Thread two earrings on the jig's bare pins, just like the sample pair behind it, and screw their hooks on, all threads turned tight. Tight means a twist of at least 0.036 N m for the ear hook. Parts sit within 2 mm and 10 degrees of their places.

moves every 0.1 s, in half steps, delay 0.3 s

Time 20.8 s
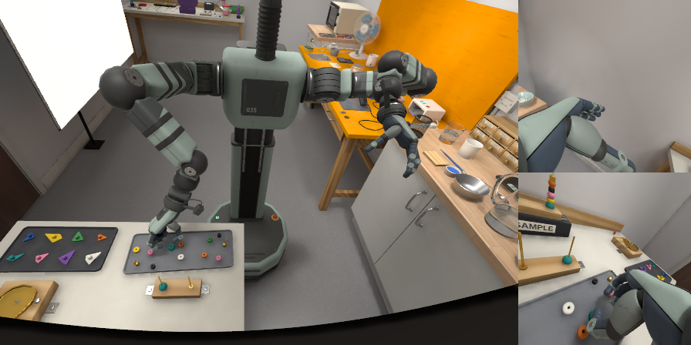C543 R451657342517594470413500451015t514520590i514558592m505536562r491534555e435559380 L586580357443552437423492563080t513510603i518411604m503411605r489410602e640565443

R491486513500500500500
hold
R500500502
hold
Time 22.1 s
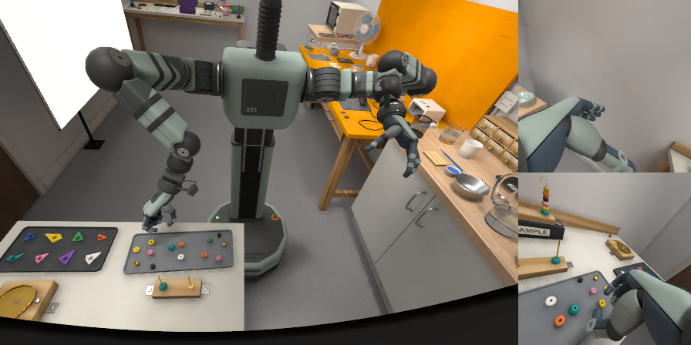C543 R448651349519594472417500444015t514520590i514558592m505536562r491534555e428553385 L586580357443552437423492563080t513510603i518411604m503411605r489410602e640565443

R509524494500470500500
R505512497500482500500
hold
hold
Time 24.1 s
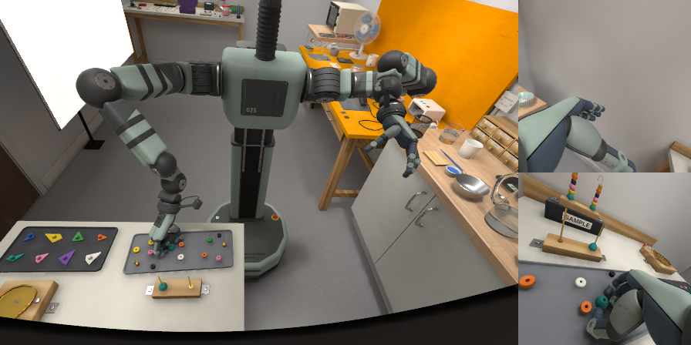C543 R453667344527594481440500420015t514520590i514558592m505536562r491534555e416566389 L585580357443552437423492563080t513510603i518411604m503411605r489410602e640565443

Rt501505500i501495500
hold
R500500502i500495500
Rt500502500i500495500
R500500502t499498500i500499500
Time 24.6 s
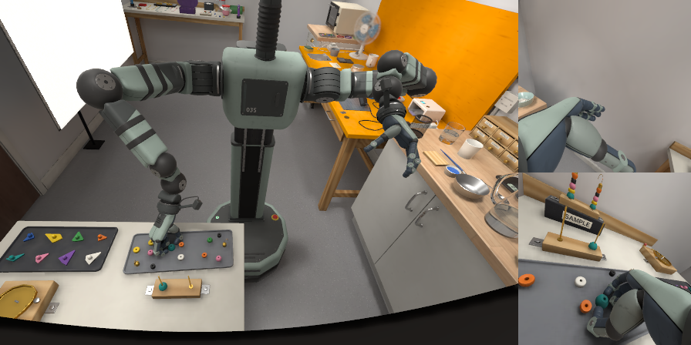C543 R453667344527594481441500420011t514523590i515556591m505536562r491534555e416566389 L586580357443552437423492563080t513510603i518411604m503411605r489410602e640565443

Rt500501499i501498499m500500498r500500499
Ri501498498m500500497r500500497
Rt500504499i500496499
Ri500496499m500500497
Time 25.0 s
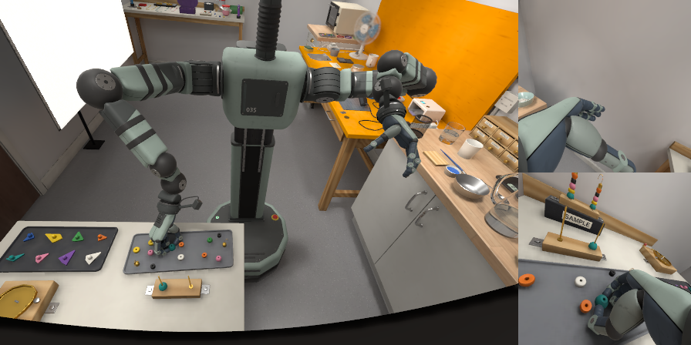C543 R453667344527594480441500420009t514523590i515553592m505536562r491534555e416566389 L586580357443552437423492563080t513510603i518411604m503411605r489410602e640565443

Rt500502500i500497500m500500497r500500498
Rr500501498
hold
R500498502t500502499
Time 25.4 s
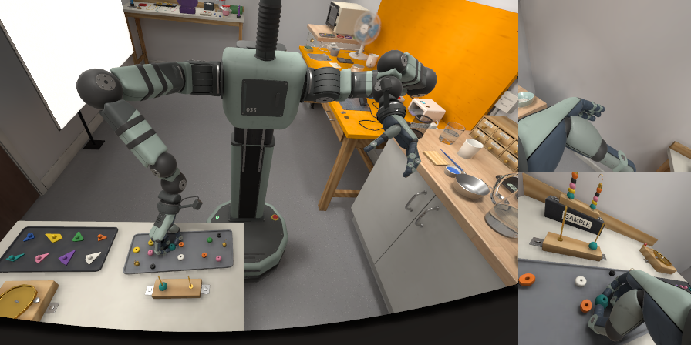C543 R453667344527594480441500420008t515524590i515553591m505536559r491534552e416566389 L586580357443552437423492563080t513510603i518411604m503411605r489410602e640565443

R500482500i501497499
R505462495
R520452473
R537448448
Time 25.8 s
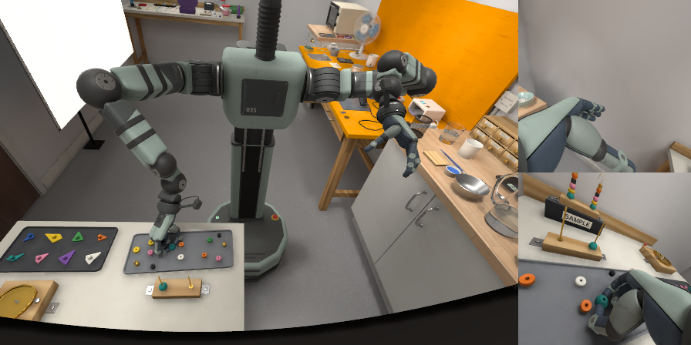C543 R453667344527594481441500420008t515524590i515553592m505536557r491535550e416566389 L585580357443552437423492563080t513510603i518411604m503411605r489410602e640565443

R551446431
R557446424e557480471
R554448427
R548452434
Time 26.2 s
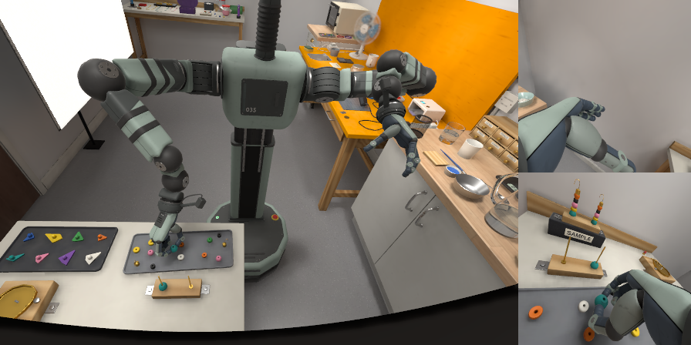C543 R458656336527594480441500420008t515524590i515553592m505536557r491535550e420560387 L585580357443552437423492563080t513510603i518411604m503411605r489410602e640565443

R537462450
R525474466
R511486486
R500496498
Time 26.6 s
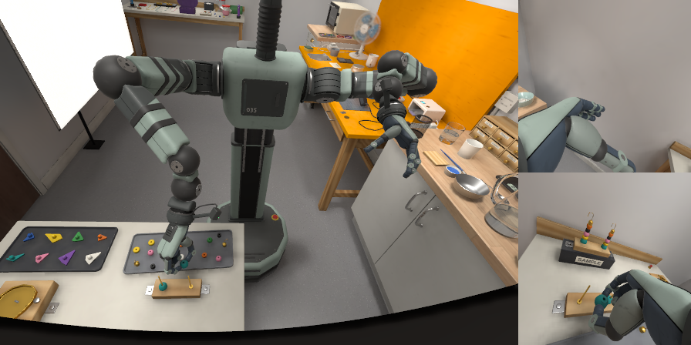C543 R470646320527594480440500420008t515524590i515553592m505536557r491535550e432555382 L586580357443552437423492563080t513510603i518411604m503411605r489410602e640565443

hold
hold
hold
hold
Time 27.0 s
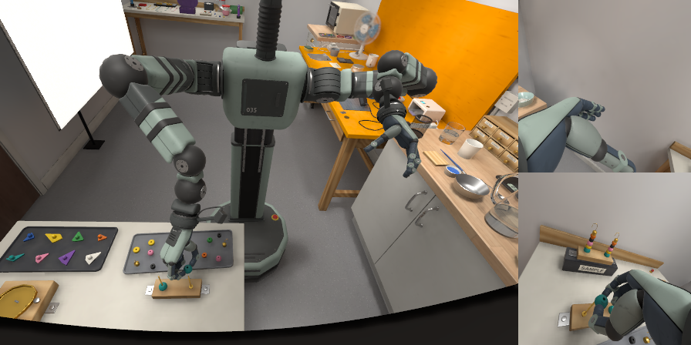C543 R472643317527594480440500420008t515524590i515553592m505536557r491535550e436554381 L586580357443552437423492563080t513510603i518411604m503411605r489410602e640565443

hold
R497500504
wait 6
R501506494
R503514486
R502516488
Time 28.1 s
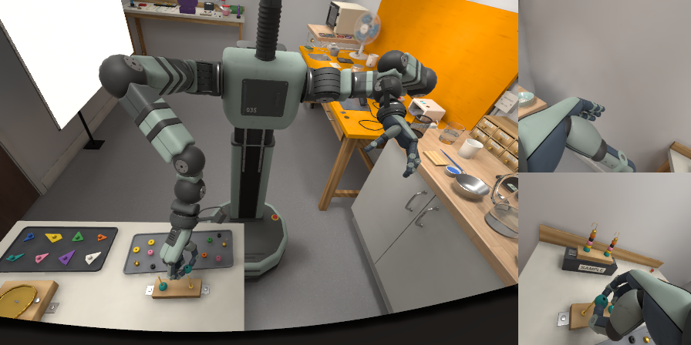C543 R472643317527594480440500420008t515524590i515553592m505536557r491535550e436554381 L586580357443552437423492563080t513510603i518411604m503411605r489410602e640565443

R499514496
R498514502
R497516504
R500530502
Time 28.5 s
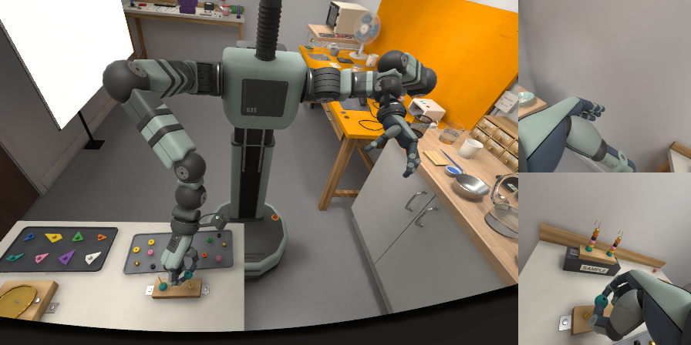C543 R473646314527594480440500420008t515524590i515553592m505536557r491535550e438556380 L586580357443552437423492563080t513510603i518411604m503411605r489410602e640565443

R500544502
R498548502
R498548502
R498538502
